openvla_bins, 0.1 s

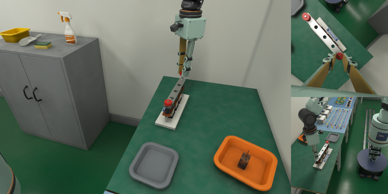R 181 -128 875, 0 83 56, -30 -53 79, 28. Base. Camera 543, 0 -83 -56

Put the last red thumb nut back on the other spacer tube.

128 130 129 128 128 128 0 128 128 128
